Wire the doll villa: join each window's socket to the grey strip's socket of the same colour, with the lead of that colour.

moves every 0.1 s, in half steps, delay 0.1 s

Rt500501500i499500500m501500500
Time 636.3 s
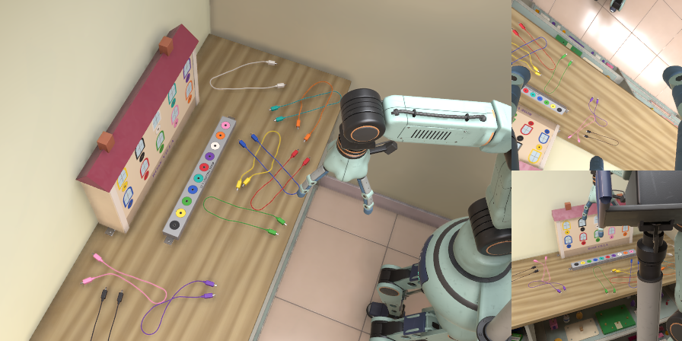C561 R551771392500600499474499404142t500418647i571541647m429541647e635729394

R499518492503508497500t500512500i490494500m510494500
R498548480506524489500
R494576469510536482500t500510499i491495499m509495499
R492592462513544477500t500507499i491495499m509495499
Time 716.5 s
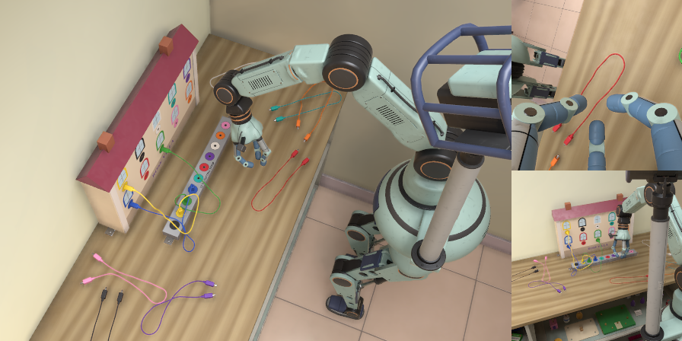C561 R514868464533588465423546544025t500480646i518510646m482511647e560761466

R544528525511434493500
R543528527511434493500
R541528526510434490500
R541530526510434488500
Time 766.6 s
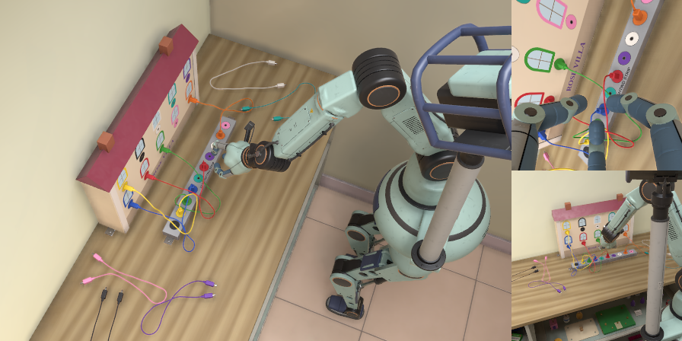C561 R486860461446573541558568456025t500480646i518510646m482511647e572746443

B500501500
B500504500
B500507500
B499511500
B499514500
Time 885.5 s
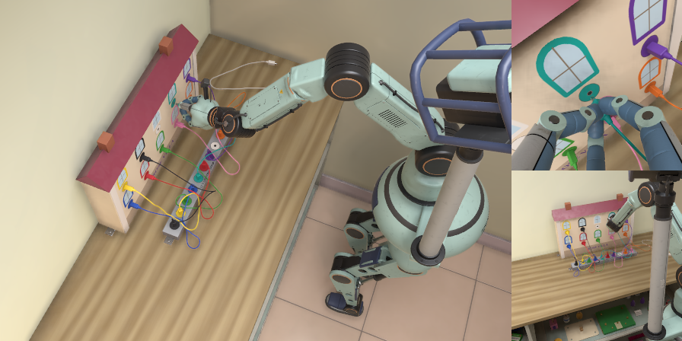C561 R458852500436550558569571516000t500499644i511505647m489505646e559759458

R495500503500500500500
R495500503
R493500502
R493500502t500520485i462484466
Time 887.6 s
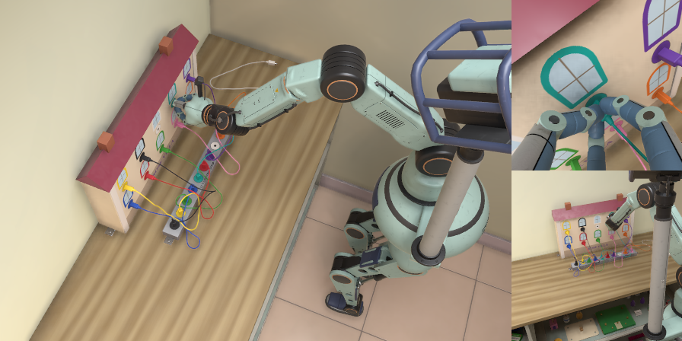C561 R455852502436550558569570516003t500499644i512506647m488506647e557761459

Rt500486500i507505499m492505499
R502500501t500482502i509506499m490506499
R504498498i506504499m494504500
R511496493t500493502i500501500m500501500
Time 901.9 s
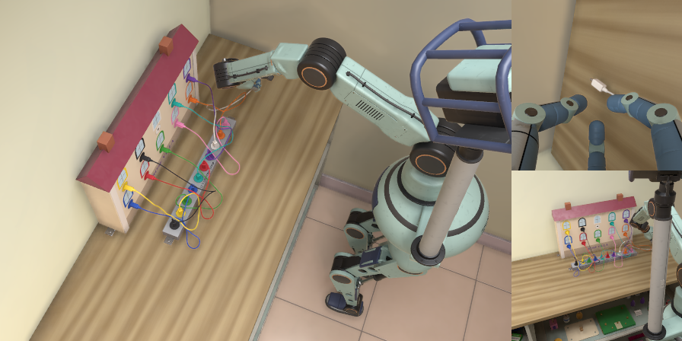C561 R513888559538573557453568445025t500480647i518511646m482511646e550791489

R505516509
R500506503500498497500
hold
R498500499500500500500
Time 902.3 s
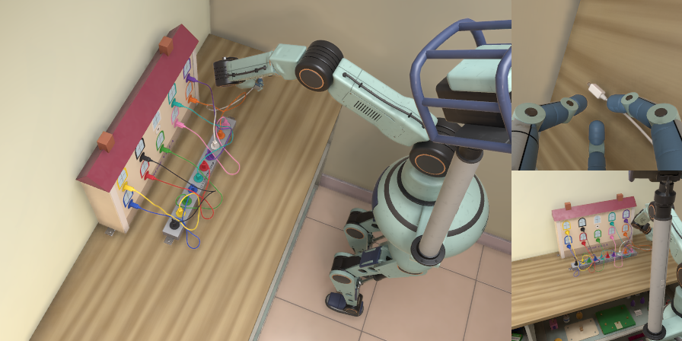C561 R514891560540573556458569441025t500480647i518511646m482511646e550794490

hold
R503502503
R513510516499496502500
R522520531499492502500
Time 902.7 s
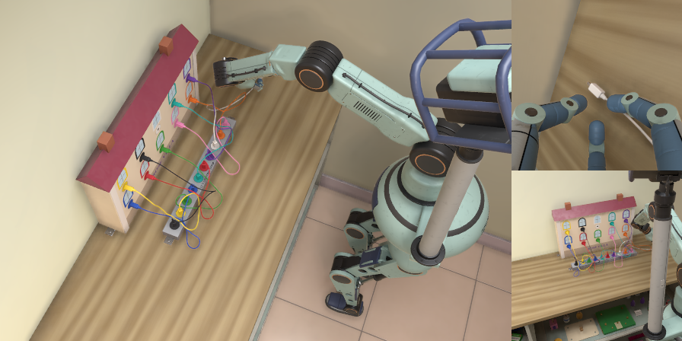C561 R515891561539573556458569440025t500480647i518511646m482511646e551794491

R522528533499492502500
R518532525
R510526516500498500500
R505520509
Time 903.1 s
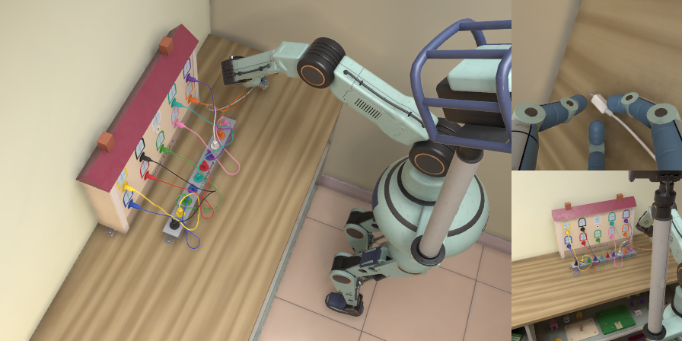C561 R518896566536574557460568438025t500480647i518511646m482511646e552795494

R505512504
R502504501
Ri500500501
Rm500500501
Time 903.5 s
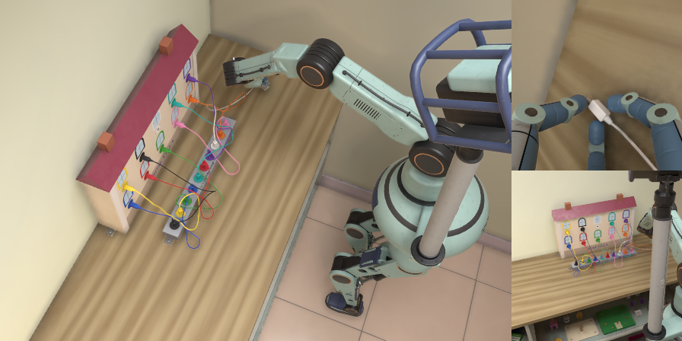C561 R519899568536573557460568438025t500480647i518510646m482510646e552797495

Rt500505500i496498501m504498501
R500502500i496498500m508496500
R500504500t500505500i495497500m505498500
Rt500505500i495497500m505497500
Rt500501499i498500499m502499499
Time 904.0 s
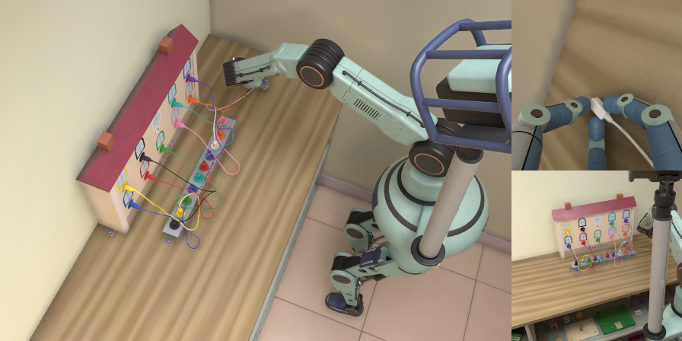C561 R519899568536573557460568438014t500485647i514507647m487507647e552798495

Rt500506497i491496495m509495495
R500498500t500512493i483491489m518491488
R500490500t500517490i476487483m524487483
R500484500t500516490i473487480m527487480
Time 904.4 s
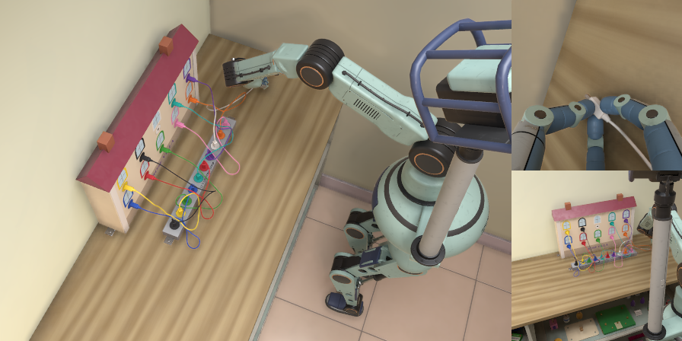C561 R519899568536573557460568438005t500492643i512504645m489503645e552797495

R500478500t500513492i473489481
R500474500m526489481
R500482500i474491481m526490481
Ri474491482m526490482
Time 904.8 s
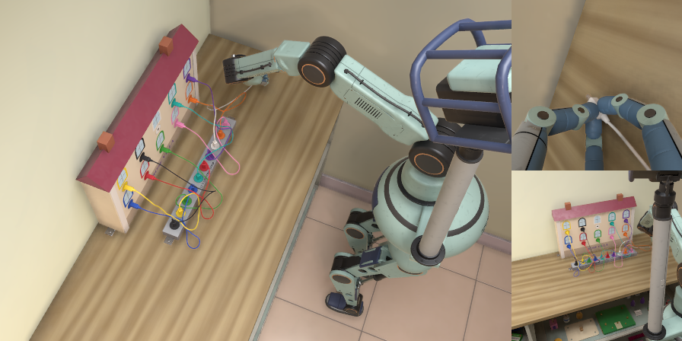C561 R519894568536573557460568438003t500494643i512503645m490502645e553793495

Rt500512493m526491482
R500500500t500511493
R500496497500498500500t500514490i471489478m529489477
R496474486501488498500t500517488i468488475m532487474
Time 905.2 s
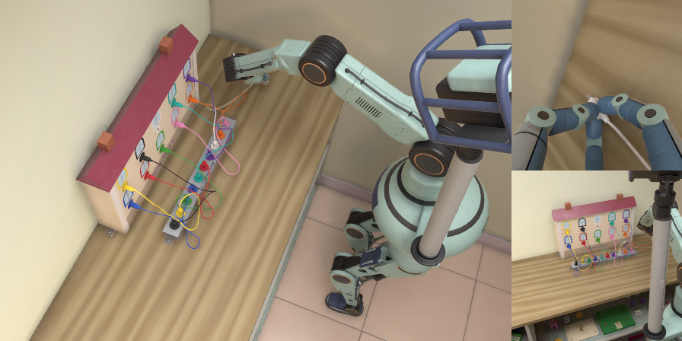C561 R519894568536573558461568438003t500494642i512503645m490502645e553793494

R493450471503476497500i467488474m532487473
R484434443505466497500
R478432420505460494500
R471436406505458494500m533487473
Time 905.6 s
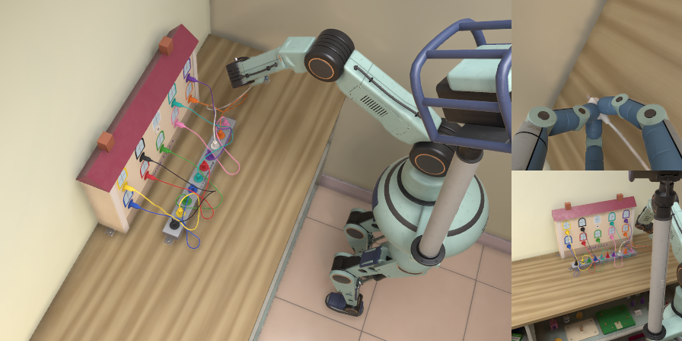C561 R516881556523570567478571433002t500495642i511503645m490502644e555776485

R468444404505458494500t500516489i467488473
R464450401506456492500
R463452397506456492500m533488473
R461456399505456494500
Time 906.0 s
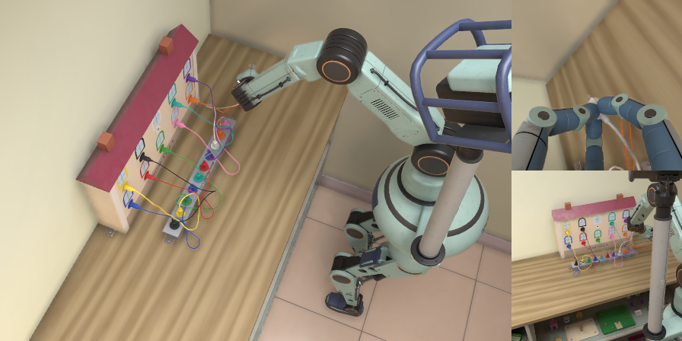C561 R508869535503566575504575434002t500495642i511503644m490502644e559762471

R460460400505456494500i466489473
R456462399505456494500
R453464400505456494500m533488472
R449466401505456494500t500515490
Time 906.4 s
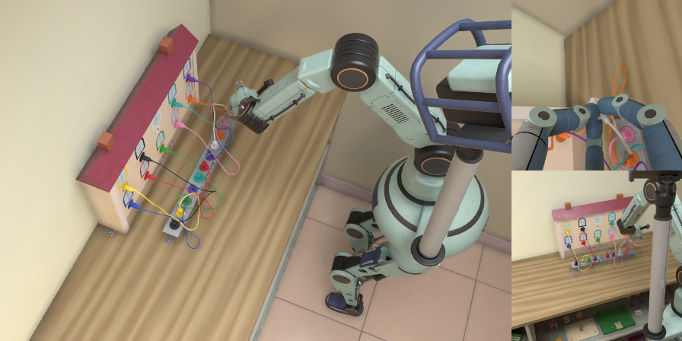C561 R498861513481563575529577443002t500495642i511503644m490502644e564754459

R448468403507456495500m534488472
R442470406507456495500
R437472410505456494500
R429476413505454494500t500514490i466489472
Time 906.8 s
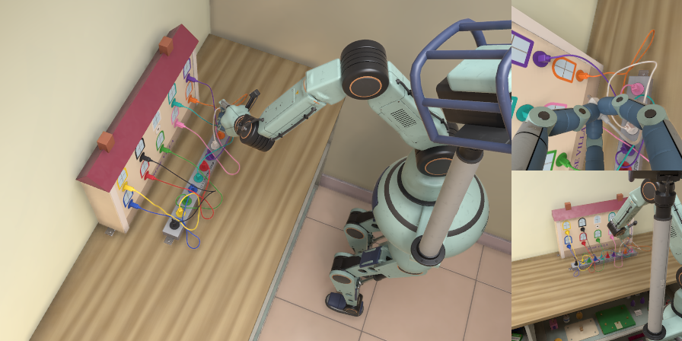C561 R487855495462561570546578457002t500495642i511503644m490503644e566751453

R424480420505454494500
R412488431504456495500m534488471
R404494447504456495500t500514491i465489472
R409502472504460495500
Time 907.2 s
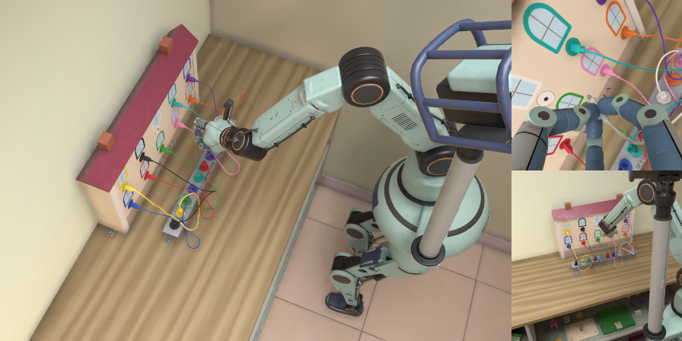C561 R469851478444561556561576478002t500495642i511503644m490503644e566751448

R421508492503468497500
R438510506501478498500m535488471
R457510511503486500500t500513491
R478506511i465489471
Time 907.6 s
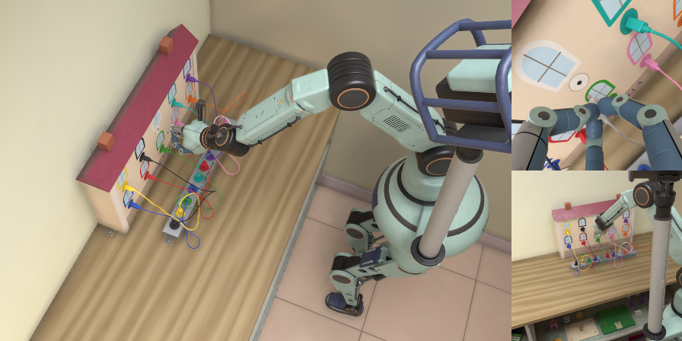C561 R452853476435561545566575494002t500495642i511503644m490503644e559758450

R493502505500498500500m535488470
R499498502
Rt500513492
hold
R496502505502498504500
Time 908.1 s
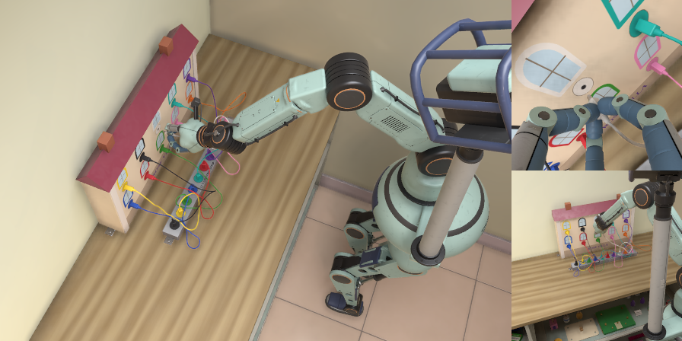C561 R451853476434561544566575495002t500495642i511503644m490503644e558759450

R491502508502496507500t500512492i464489471
R490502510
R489500507500500503500
R492500504m536488469
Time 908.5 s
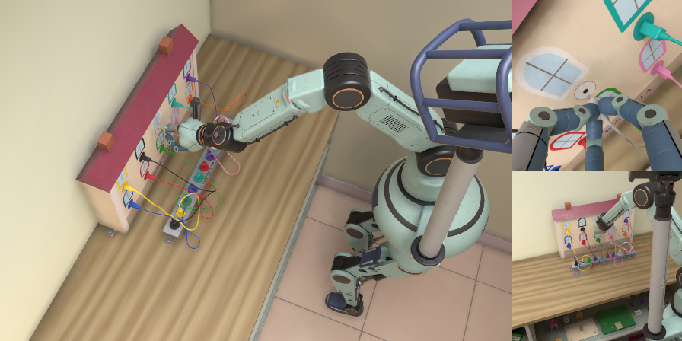C561 R449853478432559544564577497002t500495642i511503644m490503644e557760451

R493500502
R495500503i464490471
R495500503
R493500502m536488470
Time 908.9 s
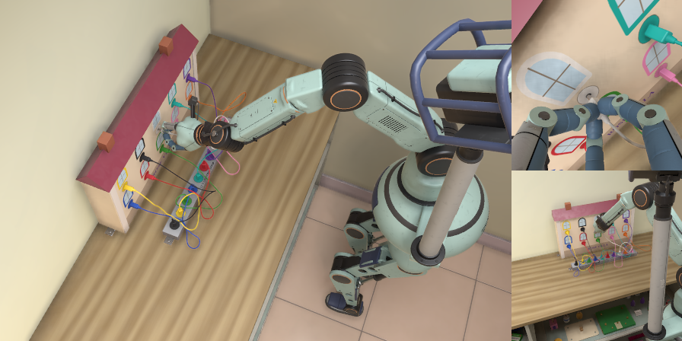C561 R448853478432558544563577497002t500495642i511503644m490503644e557761452

R492500504t500511493i465490472m535489470
R491500505m535489471
R491500505
R492500504
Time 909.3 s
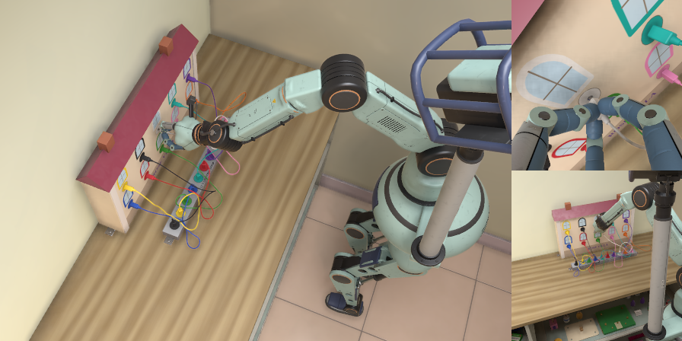C561 R447853479432558544564577497002t500495642i511504644m490503644e556762452

hold
Rm535489471
Rt500510494i465490472
hold
R491500505
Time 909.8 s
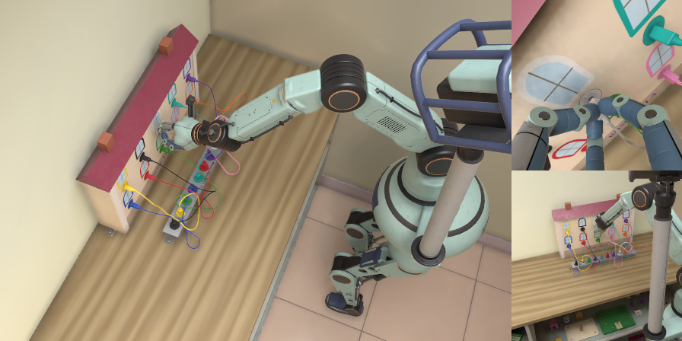C561 R447853479432558544564577496002t500495642i511504644m490503645e556762452

R485500509
R480502509t500509494
R478502511
R481502510t500516488i469484475m531484474
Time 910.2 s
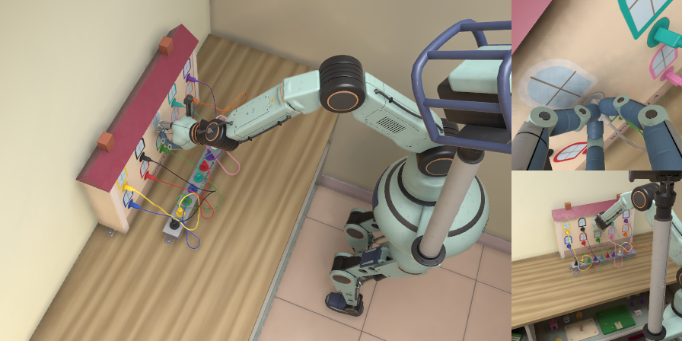C561 R445853479432559544564577496002t500496642i511505644m490504644e555763452

hold
hold
R491502505t500511493i475487483m525487482
R499500502t500504497i491495495m509495495
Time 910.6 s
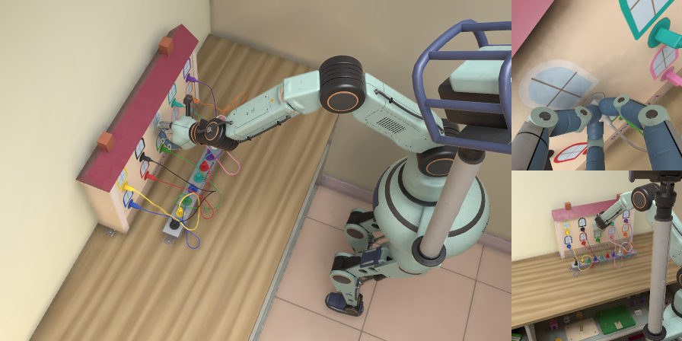C561 R445853479432559544564577496001t500497641i511504644m490504644e555763452

R500500500t500499500i500501500m500501500
R500500500t500497500i502502500m498502500
R502502501t500495500i504503500m497503500
R502502501
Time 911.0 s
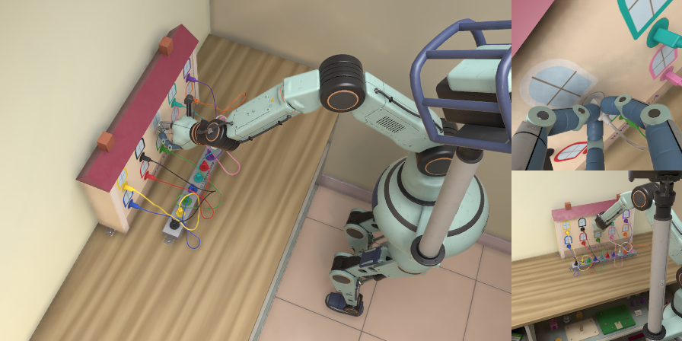C561 R446853479431558544563577497008t500493641i514506645m487505645e556762452

R504500498m498502500
R509494495i499500500m499501500
R521488486t500497501i499500500m499501500
R536484478501500498500t500493503i501501501m498502501
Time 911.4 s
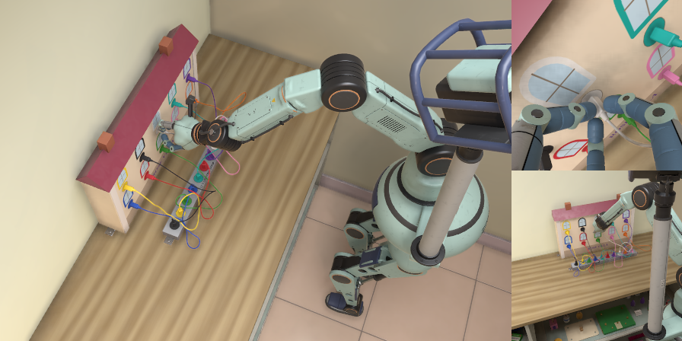C561 R448852478431558544563577497013t500490641i515507645m485507645e557760451

R554484469507494498500t500492504i502502501
R567488462515486497500t500493503i502502501m498502501
R579498454525478495500t500495502i502502501m498502501
R590508447535472492500
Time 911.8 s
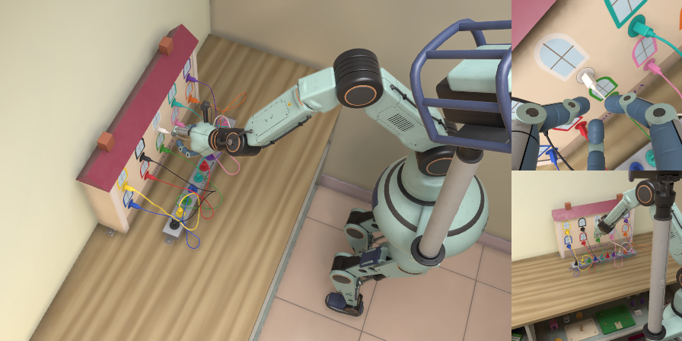C561 R460849471429556544564576507021t500482645i517509646m483509646e563754449

R595522444538468492500t500498501
R592534444538468492500
R588544446539468490500
R586552449539468490500
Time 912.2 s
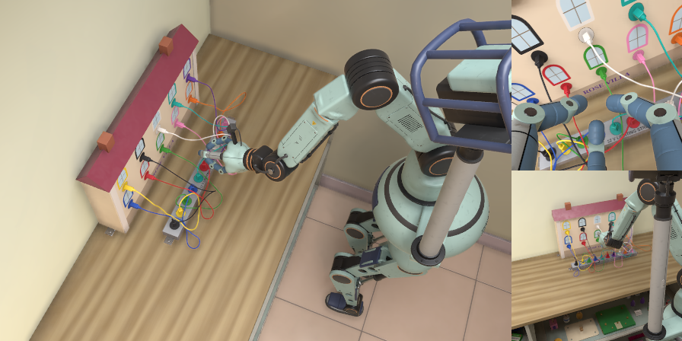C561 R482856458421547540562563547025t500480646i518510646m482510646e568749443

R575552455533472494500
R562546463528476494500
R544538471519482495500
R532530480513490497500
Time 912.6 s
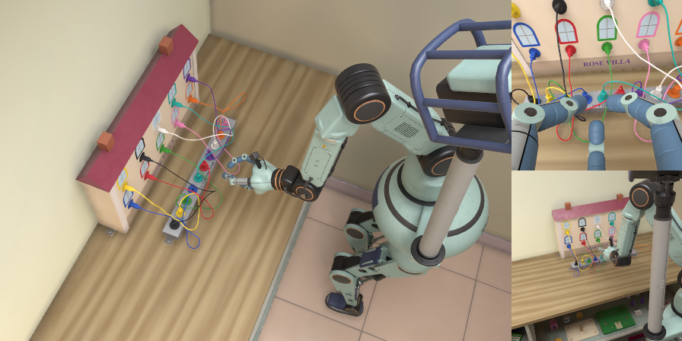C561 R496866449416542535553548570025t500480646i518510646m482510646e563754437

R518518491507496498500
hold
R500500500
hold
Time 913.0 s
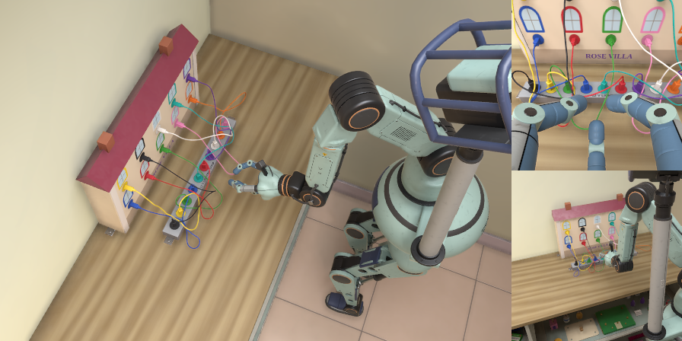C561 R498868448416542535552545572025t500480646i518510646m482510646e562756435

hold
hold
hold
hold
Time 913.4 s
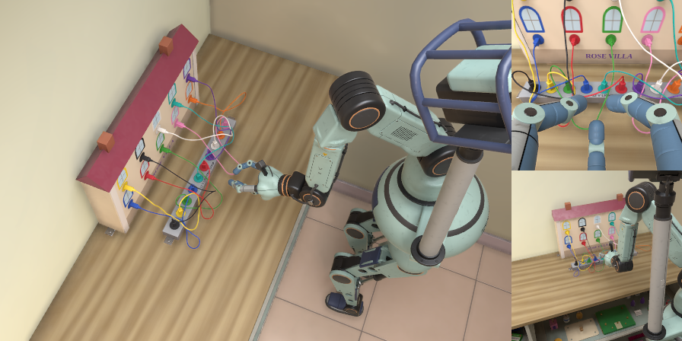C561 R498868448416542535552545572025t500480646i518510646m482510646e562756435

hold
hold
hold
hold
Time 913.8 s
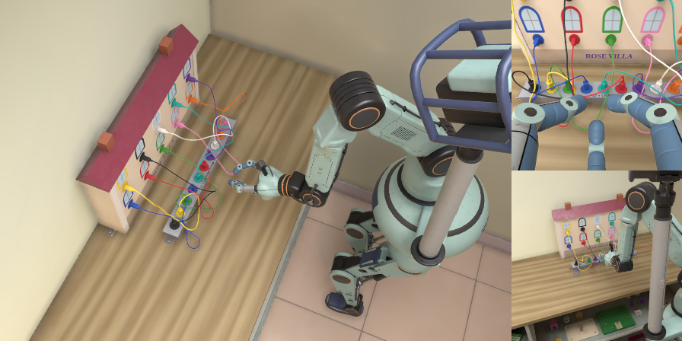C561 R498868448416542535552546572025t500480646i518510646m482510646e562756435

done
